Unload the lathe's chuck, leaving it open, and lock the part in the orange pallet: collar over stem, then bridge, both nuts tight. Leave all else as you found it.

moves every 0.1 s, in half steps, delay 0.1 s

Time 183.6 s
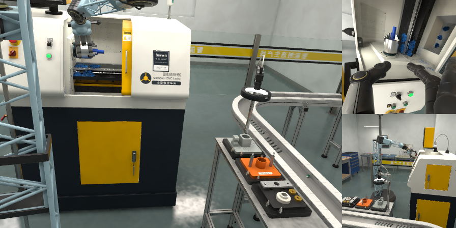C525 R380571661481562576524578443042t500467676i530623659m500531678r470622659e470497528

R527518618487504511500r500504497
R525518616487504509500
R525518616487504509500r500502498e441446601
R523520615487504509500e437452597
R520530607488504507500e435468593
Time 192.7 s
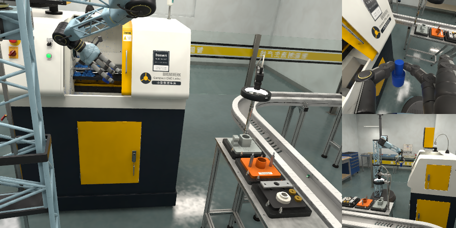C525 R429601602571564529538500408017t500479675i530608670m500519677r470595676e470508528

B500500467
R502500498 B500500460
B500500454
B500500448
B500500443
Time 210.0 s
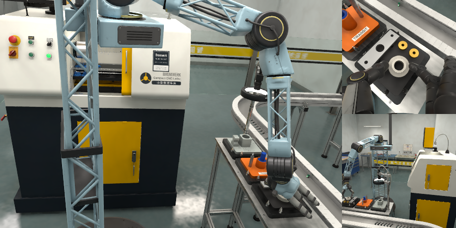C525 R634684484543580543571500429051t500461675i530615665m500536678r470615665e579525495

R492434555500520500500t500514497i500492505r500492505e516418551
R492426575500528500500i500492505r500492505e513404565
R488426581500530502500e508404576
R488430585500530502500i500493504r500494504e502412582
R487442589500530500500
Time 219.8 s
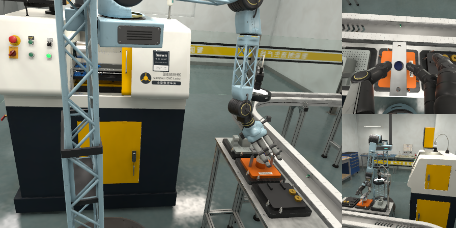C525 R626667545560580509516500401034t500470675i530594676m500527678r470601674e571499557

Rr500496502
R500500500
R502502502
R504506502
R502512502500502500500
R500520500
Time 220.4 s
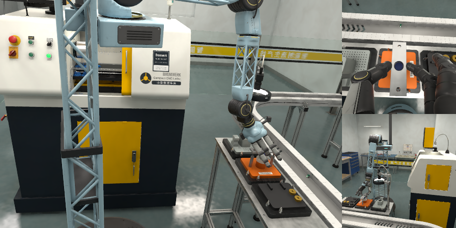C525 R627669545560580509515500401034t500470675i530594676m500527678r470596676e571500557

R500524500
R502524500
R500524500
R498522500e498526502
R500514500e496516506
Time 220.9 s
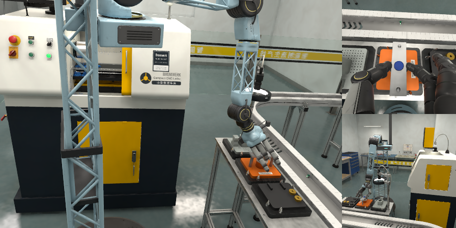C525 R627675545560580509515500401034t500470675i530594676m500527678r470596676e571506556

hold
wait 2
Rt500512497m500480494r500499500
Rt500504499m500493498
Rt500499500m500501500r500501500
R500498498r500501500
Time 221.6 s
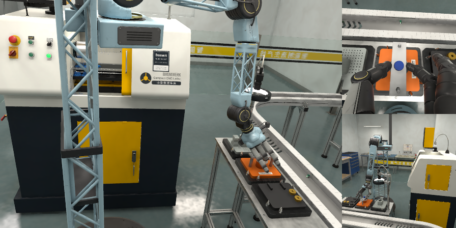C525 R627675545560580509515500401035t500469676i530594676m500527678r470595676e571507557

R502474496500500502500m500501500
R507448487496500502500t500499500m500501500
R523438462488500505500t500497500m500502500
R537452435481500511500t500496500i500511494m500504500r500510494e502448496
R552468412473496516500i500519489m500504500r500516491e503468492
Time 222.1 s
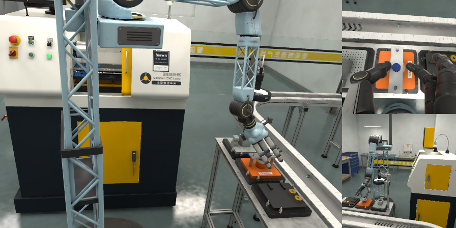C525 R629666540558581505515495401040t500467676i530595676m500530678r470596676e572497556

R557478401467488519500i500520488m500503500r500517490
R552488396462476523500i500518488r500516489
R548496394458464529500i500513491m500501500r500513490
R542502397459450535500r500510491
R537506405461440537500i500505496r500507494
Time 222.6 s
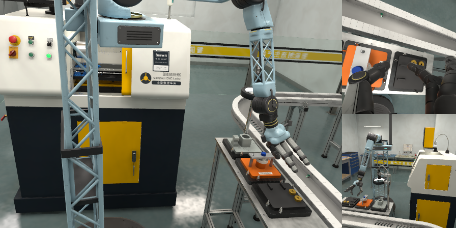C525 R642663515542590488537471412046t500464676i530622660m500533678r470620661e576494545

R528510420469438536500
R522512440478440532500
R516512453486442529500
R513512461490442527500
R511512465492442525500
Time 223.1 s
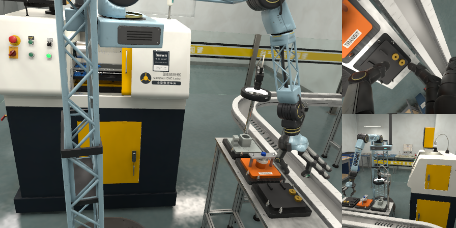C525 R647666499525595484580470448046t500464676i530624657m500534678r470625657e581495519

R512514471496442522500
R512514473500440520500
R510514473501440520500
R508516477503438518500e480554389
R509516483505438516500e474560396
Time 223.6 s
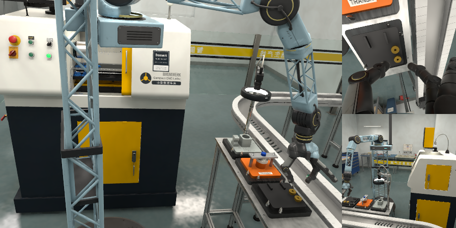C525 R649669490513599488599487497046t500464676i530624657m500534678r470625657e581503487

R509516485507438514500e473564412
R507516487507438514500e468568422
R507514487509440511500e469568436
R505514490507448510500e475564456
R505510492504464506500e482538479
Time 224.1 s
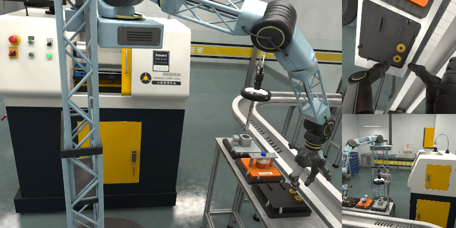C525 R651673486503600497587499549046t500464676i530624657m500534678r470625657e574519466

R502506498502480502500e493520492
R502502500502492500500
hold
hold
hold
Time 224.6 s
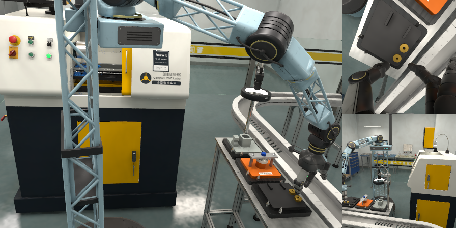C525 R652674485500600500577500564046t500464676i530624657m500534678r470625657e572525463

hold
hold
R494524496t500502500m500498500
R492548495500502500500m500496500r500499501
R490560497t500510498i500497502m500485497r500495505
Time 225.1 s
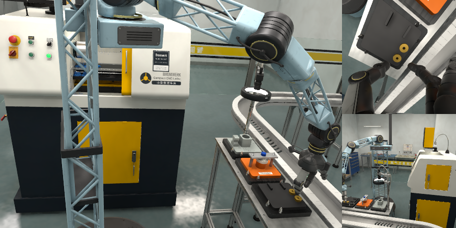C525 R652675485500600500577500563046t500464676i530624657m500534678r470625657e572526463

R498550498t500502500i500500499m500499500r500501500
R500538500t500506499i500499500m500493498r500499501
R500528500t500498501i500503498m500506502r500502498
Rm500504501
Rr500503497
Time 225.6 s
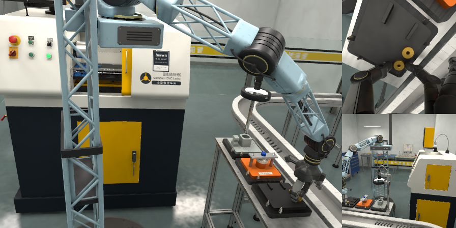C525 R650688485500600500578500563034t500470675i530624657m500527677r470622659e570537468

R500504500
Rt500497501
Rr500504496
R500502500t500502500m500497500r500503497
R500500500t500504500m500496500
R500498500m500496500
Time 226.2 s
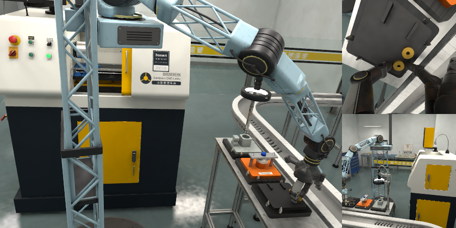C525 R651687485500600500578500563038t500469675i530625657m500530678r470622659e570537468

Rt500504500m500496500r500503497
Rt500504500m500496500
Rt500504500m500496500
Rt500505499i500499501m500492498r500502498
Rt500513496i500496504m500480493r500499500
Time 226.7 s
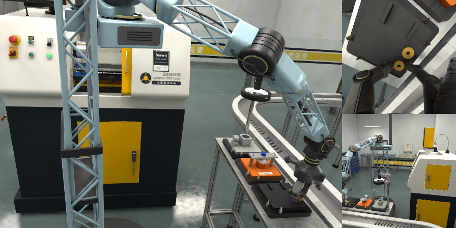C525 R651687485500600500578500563027t500474676i530625657m500524678r470621660e570537468

R500496500t500520492i500492507m500469486r500496503
R500490500t500518493i500491507m500473488r500494505
R500478502500498500500t500517494i500492507m500475490r500495504
R498464506500492500500t500515495i500492506m500478491r500496503
R498450520500474500500t500514496i500492505m500479492
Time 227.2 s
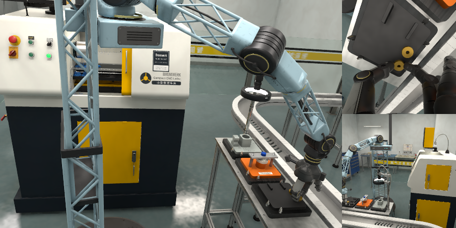C525 R651685485500600500577500564023t500476675i530615665m500522677r470612668e571533466

R495442540500448500500t500513496i500492505m500480493r500497502
R490442559500428500500i500493504m500481493e512448493
R489442569500418500500t500512496i500492504m500482493e510450497
R489442569500414500500t500511497i500493504m500483494r500499500e510454501
R491440569500412500500t500510497i500493504m500484495r500499501e510456505
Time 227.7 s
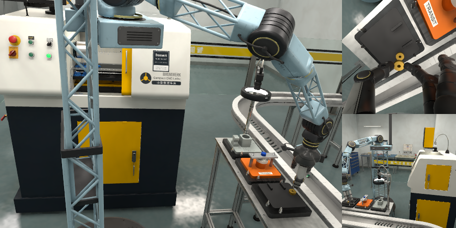C525 R649671497501600500535500594023t500476675i530603672m500522678r470608670e574519465

R489450573500412500500i500494503m500485495r500497501e509466509
R490462579500412500500t500509497i500496502m500486495r500496502e509478519
R488478587500414500500r500497502e510492529
R487490591500414500500t500508497i500498501m500487495r500495503e513504539
R485500595500414500500m500488496e511516541
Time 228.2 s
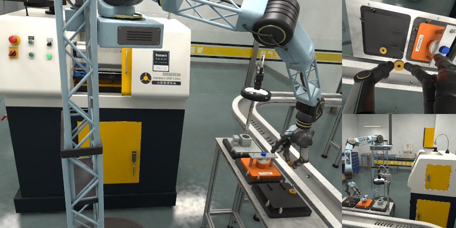C525 R647661516501600500460500591024t500475676i530596676m500522678r470605672e576514470

R485502595500414500500r500498501
R487502591500420500500i500499500r500499500
R488504587500432500500
R490508577500450500500m500487495r500499500
R491512563502468498500t500509497r500497501e507522538
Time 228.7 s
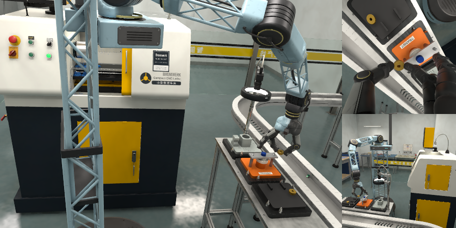C525 R644662537500600500413500550024t500475675i530594677m500522678r470600674e578516480

R493510545502484498500e504518526
R496508526500492500500m500486495r500496502e499510516
R499502514500496500500m500485495r500496501e501504512
R498502506t500510497r500497501e500502504
Re500500498
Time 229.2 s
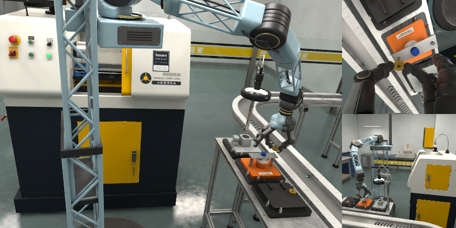C525 R642664548500600500406500534024t500475675i530594676m500522678r470596676e579520487

hold
hold
R500500498
R500500494
R499502492
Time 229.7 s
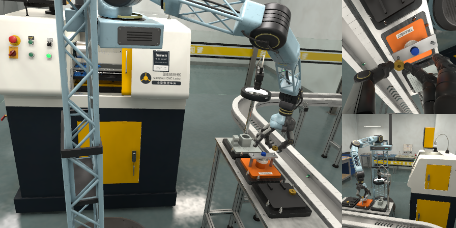C525 R642664548500600500406500534024t500475675i530594676m500522678r470594676e579520487

R499504492
R500508494
R500510496
R500514498
R500516500
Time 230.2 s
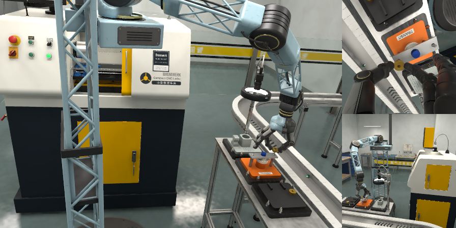C525 R642666546500600500406500535024t500475675i530594676m500522678r470594676e579521486

R500518500
R500518500
hold
R500504500
hold
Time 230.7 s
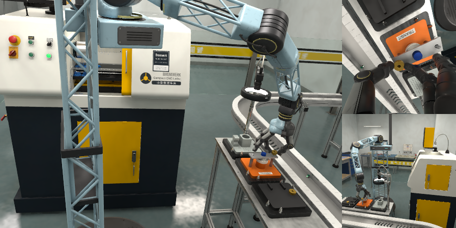C525 R642669546500600500406500534024t500476675i530594676m500522678r470594676e578524488

hold
R498504500500538500500e508472527
R498504500500578500500e517444561
R498504500498598500500e519434587
R500504500498600502500e513446591
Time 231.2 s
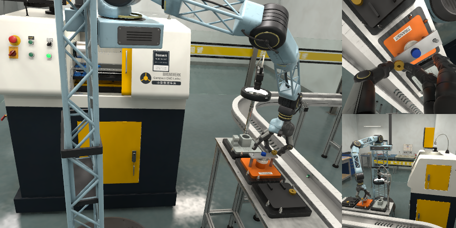C525 R642669546501600501422500563024t500476675i530595676m500522677r470594676e581515497

R500504498500600502500
R500504498500600502500
R500504498500600502500
R500504498498602502500
R500504498498602502500
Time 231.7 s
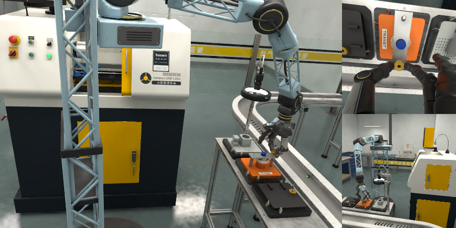C525 R642669546500600501489499599024t500476675i530595676m500523678r470594676e582509508

R500504498500604500500
R500504498500604500500
R500504498500608502500
R500504498500610502500
R502504498498612502500
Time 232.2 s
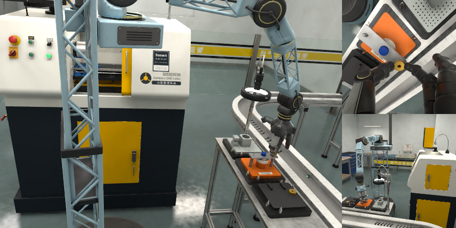C525 R642669546500600501571499570024t500476675i530595676m500523678r470594676e581506518

R502504498498610502500
R502504496500610500500
R502504496500612500500
R500504496500614500500
R500504496500614502500m500484495e493502535
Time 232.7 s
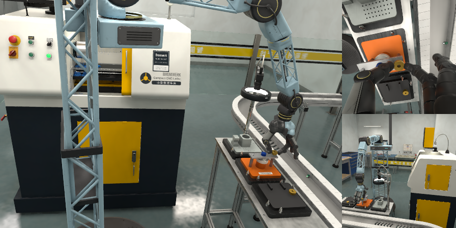C525 R642669546500600501598500482024t500475675i530595676m500522677r470594676e580504529

R500504496500614502500
R500506496500614502500m500485495
R500504496498614500500
R500504498498612500500m500487496
R500504496498612500500
